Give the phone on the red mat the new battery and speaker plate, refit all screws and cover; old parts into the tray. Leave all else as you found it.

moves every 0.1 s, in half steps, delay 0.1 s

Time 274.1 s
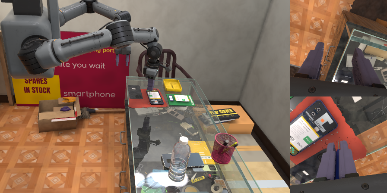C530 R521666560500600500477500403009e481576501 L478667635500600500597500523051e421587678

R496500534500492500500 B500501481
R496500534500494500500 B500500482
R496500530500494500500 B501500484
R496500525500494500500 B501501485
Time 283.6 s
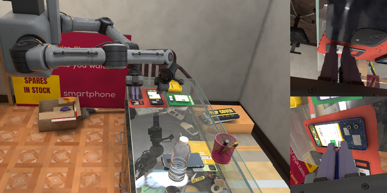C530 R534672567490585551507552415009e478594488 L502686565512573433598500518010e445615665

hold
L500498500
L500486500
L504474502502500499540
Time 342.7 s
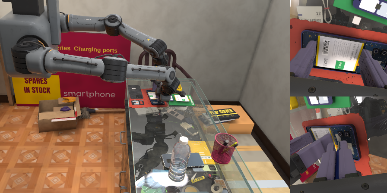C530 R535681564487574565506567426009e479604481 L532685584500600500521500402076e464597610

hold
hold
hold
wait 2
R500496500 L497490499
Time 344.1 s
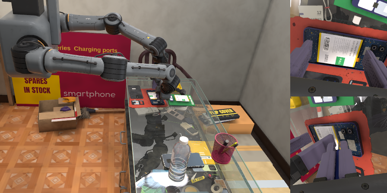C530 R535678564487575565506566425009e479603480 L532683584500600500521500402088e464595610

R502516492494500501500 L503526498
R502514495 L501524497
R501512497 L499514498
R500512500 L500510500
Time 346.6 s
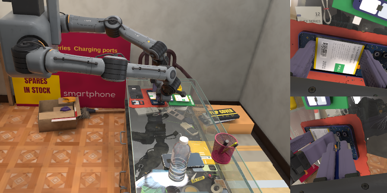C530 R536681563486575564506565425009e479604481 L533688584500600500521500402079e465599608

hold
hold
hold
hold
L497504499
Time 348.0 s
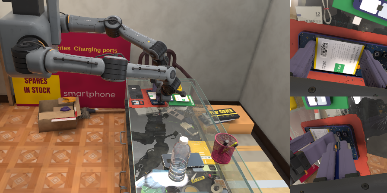C530 R536681563486575564506565425009e479604481 L533688584500600500521500402079e465599608

hold
R496516498
L500494500
hold
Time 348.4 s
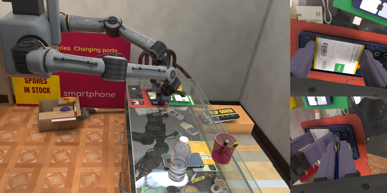C530 R536681563486575564506566425009e479604481 L532687584500600500521500402079e464599608

hold
L497500499500500500495
hold
L498502501500500500495
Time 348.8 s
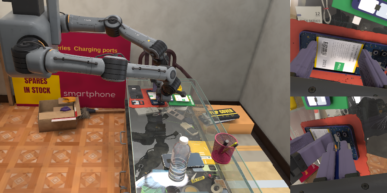C530 R536681563486575564506565425009e479604481 L533686584500600500521500402073e464598609

hold
R497500499500500500500 L497500499
L498500501500500500495
R498502501
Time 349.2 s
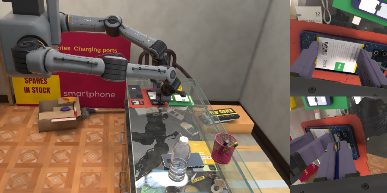C530 R536681563486575565505566425009e479604481 L533686584500600500521500402068e465598609

L500500500500500500495
hold
L500500500500500500495
hold
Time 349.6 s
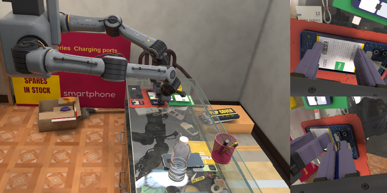C530 R536681563486575564506566425009e479604481 L532686584500600500521500402058e464598609

L500500500500500500495
hold
L500502500500500500495
hold
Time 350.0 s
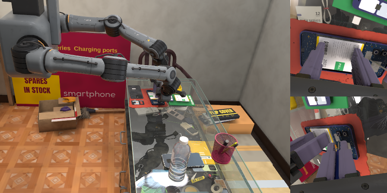C530 R536681563486575565506566425009e479604481 L533686584500600500521500402048e464598609

L498500501500500500495
R500500500 L498500501500500500540
R500498500 L500500500500500500540
R500496500 L500500500500500500540
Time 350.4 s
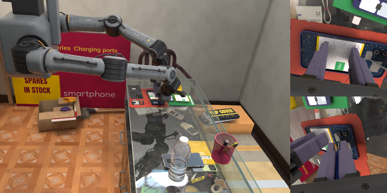C530 R536681563486575565505566425009e479604481 L532686584500600500521500402038e464598610

L500500500500500500540
L500500500500500500534
hold
hold
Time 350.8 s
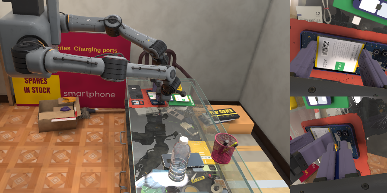C530 R536680563486575564505565425009e479604481 L532686584500600500521500402074e464598609

hold
hold
R498504501497500499500 L500504500
R498508504496500500500 L500508500
R499510503 L500510500501498502500
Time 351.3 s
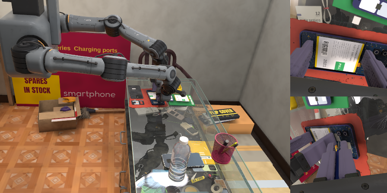C530 R536680563486576564506565424009e479603481 L532687584500600500521500402086e465598609

R499514503 L500510500
R498518501 L499508498500500500500
R498520501
hold
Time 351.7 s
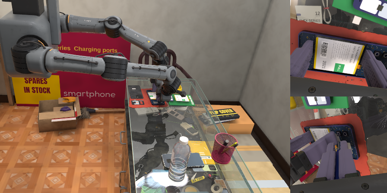C530 R536681563485576564505565424009e479604482 L533688584500600500522500402086e465599608

R497520502
hold
hold
hold
L497506499500500500495
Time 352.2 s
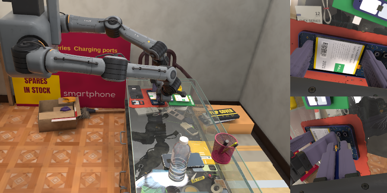C530 R536681564485575565506566425009e479604482 L533688584500600500522500402086e465599608

hold
L497506499500500500495
R496520500
hold
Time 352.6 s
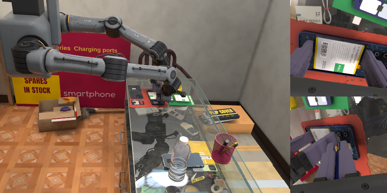C530 R536681564485575565506566425009e479604482 L533688584500600500522500402082e465599608

L497508499500502500495
hold
L497506499500500500500
hold
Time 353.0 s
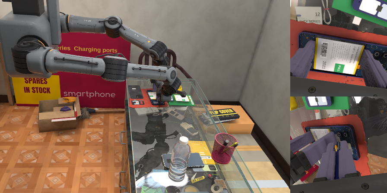C530 R536681564485575565506566425009e479604482 L533688584500600500521500402079e465599608

L497508499500500500504
hold
hold
L497506499500500500490
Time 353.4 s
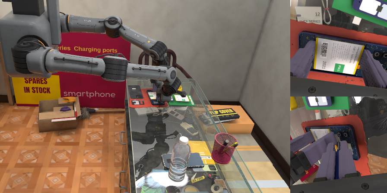C530 R536681564486575565506566425009e479604482 L533688584500600500521500402079e465599608

hold
hold
hold
L497502499
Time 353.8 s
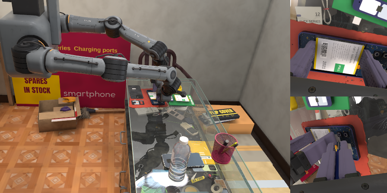C530 R536681564486575565506566425009e479604482 L533688584500600500521500402078e465599608

L497498499
L497494499
L497490499
L497488499
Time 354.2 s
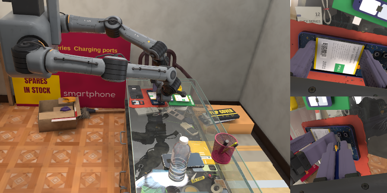C530 R536681564486575565506566425009e479604482 L533688584500600500521500402078e465599608

hold
hold
hold
L496498498500500500460
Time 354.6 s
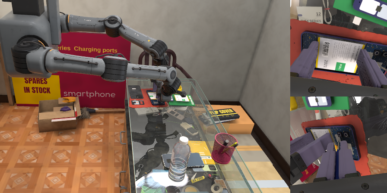C530 R536681564486575565506566425009e479604482 L533686584500600500522500402069e464598608

L496502500500500500460
L498502501500500500460
L498502501
L496502500500500500460
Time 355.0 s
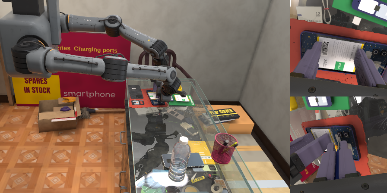C530 R536681564486575565506566425009e479604482 L533686584500600500522500402052e464598609

L496502500500500500460
L498502501500500500470
L498502501500500500540
R495514498 L497500499500500500540
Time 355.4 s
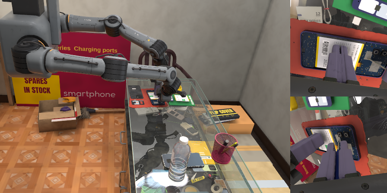C530 R536681564486575565506566425009e479604482 L533686584500600500522500402000e464598609

R495508498 L497500499501500502540
R495502498 L497502499501500502540
R495498498 L499502498498500501540
L500500500500500500540
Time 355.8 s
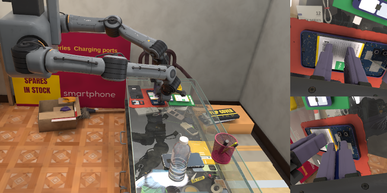C530 R536680564486576563505564424009e479604482 L532686584500600500522500402031e464598608

R498498501 L500500500500500500540
L500500500500500500539
hold
hold
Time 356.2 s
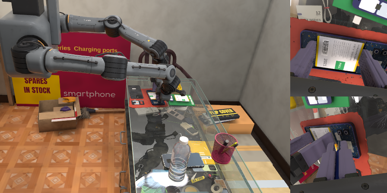C530 R535680564486577563505564423009e479603482 L532686584500600500522500402083e464598608

hold
R505500502492500498500 L502506499
R507500505485500497500 L502512499499498498500
R505502504487500498500 L500512500
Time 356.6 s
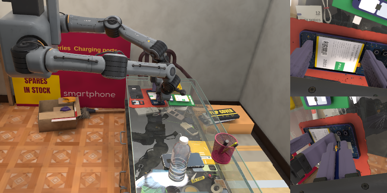C530 R536680564487579560506561421009e479602484 L533687583500600500522500402086e464599608

R501508502 L500508500500500500497
R501514497 L499508498
R499516498 L499508498500500500497
R499516498
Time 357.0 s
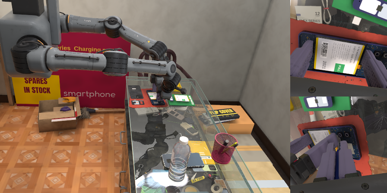C530 R536680565486580558506559420009e479601487 L533688583500600500522500403086e464599608

hold
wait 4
L497508499500500500460
L497508499500500500460
L497508499500500500460
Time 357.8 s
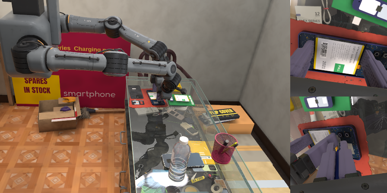C530 R537680565486580558506559420009e479601487 L533688583500600500522500403083e465599608

hold
hold
L497508499500500500490
L497508499500500500490
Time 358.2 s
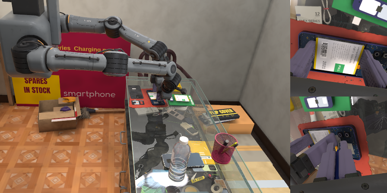C530 R537680565486580558506559420009e479601487 L533688583500600500522500403079e465600608

L497508499500500500490
hold
hold
hold
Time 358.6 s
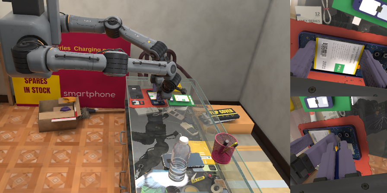C530 R537680565486580558506559420009e479601487 L533688584500600500523500403078e465600608

hold
R497522499 L497504499
R497526499 L497500499
R497528499 L497496499
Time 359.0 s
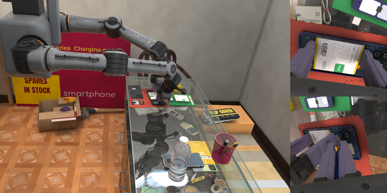C530 R537680565486580558506560420009e479601487 L533688584500600500523500403078e465600608

R497532499 L497494499
L497492499
R495534498
L497490499
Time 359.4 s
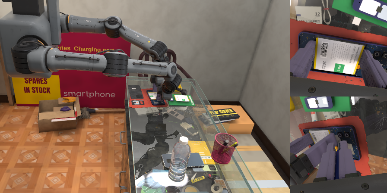C530 R537680564485579559506561421009e479602487 L533688584500600500523500403078e465599608

R496536500 L497488499
hold
L496492500
L496498500
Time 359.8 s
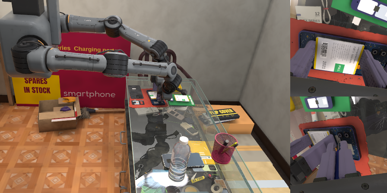C530 R537680564485579560506561421009e479602487 L533686583500600500523500403078e464598608

L497498502
L497498502
hold
hold
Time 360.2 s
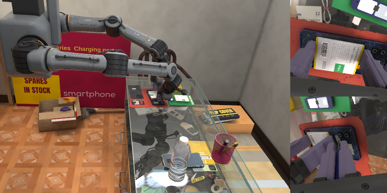C530 R537680564485579560506561421009e479602487 L533685583500600500523500403078e464598608

hold
hold
hold
L494502501
hold
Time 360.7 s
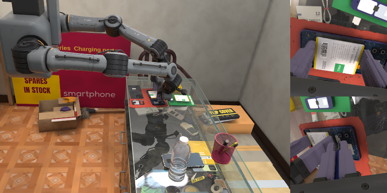C530 R537680565485579560506561421009e479602487 L533685583500600500523500403078e464598608

hold
L496502500
hold
hold
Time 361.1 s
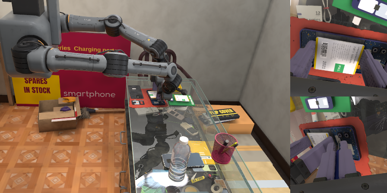C530 R537680565486579560506561421009e479602487 L533685583500600500523500403078e464598609

hold
hold
hold
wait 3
R494522497 L497482506
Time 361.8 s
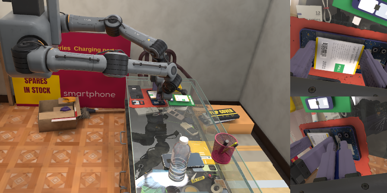C530 R537680565486579560506561421009e479602487 L533686583500600500523500403078e464598609

R494510497 L495464516
R494494497 L493466541
R492480493493500499500 L489478561
R480464481492500498500 L492490562
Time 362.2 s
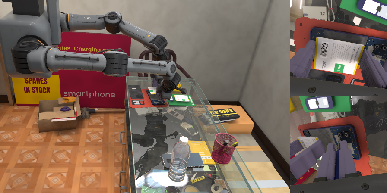C530 R537680564487581557506558419009e479601487 L532680588500600500523500403078e464594614

R467458461487500498500 L495496549
R451464438480500497500 L497502523
R438470427475500496500
R433472423474500494500
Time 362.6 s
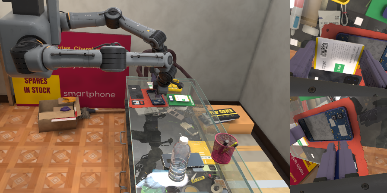C530 R529672556489587549507549413009e477591476 L531678598500600500522500403078e463591624

R432472421474498494500
R432472421475498496500e469448446
R433472423473500497500e468448456
R434472420472500495500e467454459
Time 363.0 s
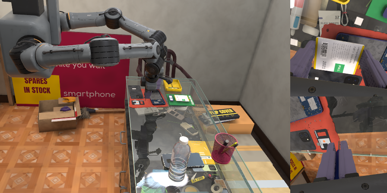C530 R515665539494595531509531406009e471580462 L531679598500600500523500403078e463591623

R435472422474500494500e467458461
R435472422475500496500e466460464
R437474425475500496500
R449478442478500498500
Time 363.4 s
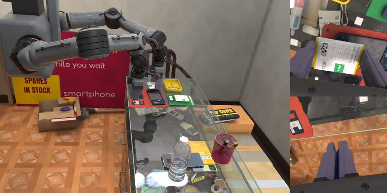C530 R500659522498599512510512401009e463570453 L531679598500600500523500403078e463591623

R465484458484500500500
R481492479
R493498492497500499500
hold
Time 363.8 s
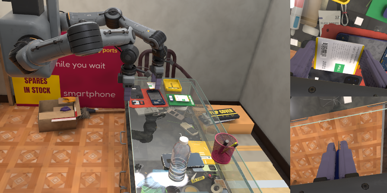C530 R492655512500600500510500401009e459566449 L531679598500600500523500403078e463591623

hold
hold
hold
L502498499
L504498500
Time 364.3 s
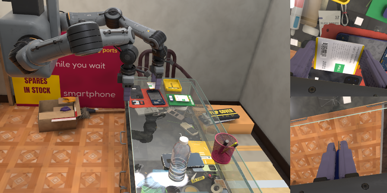C530 R491655512500600500510500401009e459566449 L531679598500600500523500403078e463591623

hold
hold
hold
L498500501
L498500504 B500500499
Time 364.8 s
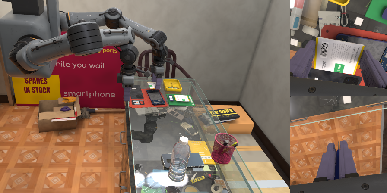C530 R492655512500600500510500401009e459566449 L531678598500600500523500403078e463591623

L497500506 B500500497
L497500511500498500500 B500499496
L496500514 B500499495
L494500515500498500500 B501499494
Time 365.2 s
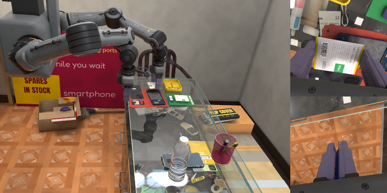C530 R491655511500600500509500400009e458566448 L531679599500600500522500403078e463591624

L494500517500496500500 B501499492
L493498525 B501499491
L490500526500496500500 B500498489
L489500529500494500500 B500498488
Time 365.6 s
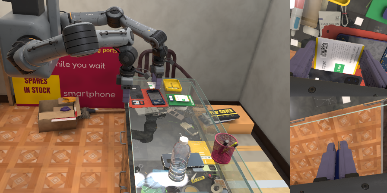C530 R491655507500600500507500400009e456566446 L531678599500600500522500402078e465591626

L489500529498494501500 B501498487
L487500535500494500500 B501498486
L488498539500494500500 B501498485
L485498538500494500500 B500497484
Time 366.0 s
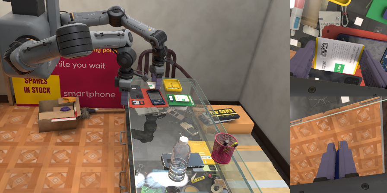C530 R489655502500600500503500400009e452566442 L531679599500600500523500403078e466590629

L487500542500494500500 B500497483
L485500543500492500500 B500497482
L484500546500492500500 B501497481
L484500548500492500500 B501497480
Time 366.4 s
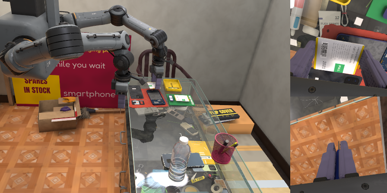C530 R487655494500600500497500400009e447566437 L531678599500600500523500403078e468589633

L483500551501492502500 B500497480
L481500552501492502500 B500497479
L480500555500492500500 B501496478
L481498556500490500500e476490548 B501496478
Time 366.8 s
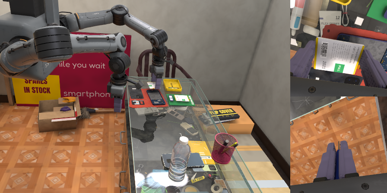C530 R483655486500600500491500400009e440566431 L531679599500600500522500403078e470589636

L481498556500490500500 B501496477
L479500556500490500500 B500497476
L480500557500490500500 B500497476
L480500557500490500500 B501496477
